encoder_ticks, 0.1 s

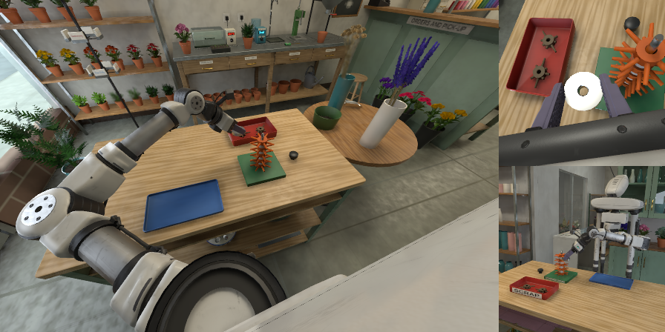R joints -49 90 78 107 76 58 15, 764 -180 177, 22 -67 -71, -95 -32 0, 47. Torso joints 633. Base. Camera 243 -28 563, 62 -24 -75, -36 -93 0
1487,3071,2931,3271,2909,2712,2217,47,633,0,0,2048

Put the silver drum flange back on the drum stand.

1499,3107,2904,3333,2918,2706,2122,37,631,0,0,2048
